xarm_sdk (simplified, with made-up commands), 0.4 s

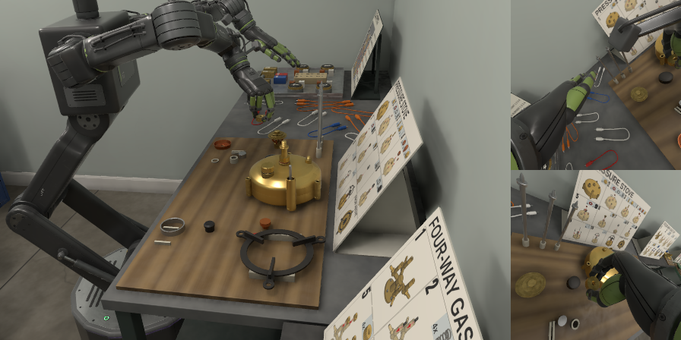R 495 -124 160, 0 0 -100, 72 -70 0, 23, tips 15 26 125, 24 64 126, 6 65 125, -10 43 56, -22 42 51. L 516 101 228, -1 -3 -100, -95 31 0, 30, tips 55 -104 74, 27 -143 97, 4 -153 102, -18 -145 98, -40 -123 85. Base. Camera 492 -1297 601, -2 89 -46, 100 -1 -5
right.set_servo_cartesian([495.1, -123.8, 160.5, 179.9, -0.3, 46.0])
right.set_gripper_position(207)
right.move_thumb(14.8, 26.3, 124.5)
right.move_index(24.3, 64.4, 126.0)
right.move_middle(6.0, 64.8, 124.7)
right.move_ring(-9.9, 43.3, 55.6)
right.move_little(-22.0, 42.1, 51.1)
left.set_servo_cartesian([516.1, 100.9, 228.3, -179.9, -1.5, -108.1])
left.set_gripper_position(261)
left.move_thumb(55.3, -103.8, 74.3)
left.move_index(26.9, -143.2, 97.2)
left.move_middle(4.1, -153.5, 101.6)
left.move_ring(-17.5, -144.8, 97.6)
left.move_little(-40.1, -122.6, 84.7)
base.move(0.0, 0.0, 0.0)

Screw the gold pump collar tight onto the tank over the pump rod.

right.set_servo_cartesian([515.9, -216.9, 189.8, 180.1, -0.3, 63.6])
right.set_gripper_position(74)
right.move_thumb(17.2, 45.1, 119.5)
right.move_index(22.3, 53.2, 122.7)
right.move_middle(6.0, 58.2, 122.1)
right.move_ring(-9.9, 43.7, 55.4)
right.move_little(-21.6, 42.0, 51.1)
left.set_servo_cartesian([501.5, 9.9, 207.0, -173.6, -2.7, -123.5])
left.move_thumb(55.0, -104.2, 74.4)
left.move_index(26.9, -143.0, 97.4)
left.move_middle(3.9, -153.2, 101.7)
left.move_ring(-17.6, -145.0, 97.1)
left.move_little(-40.1, -122.6, 84.6)
base.move(-0.1, -0.1, 0.0)
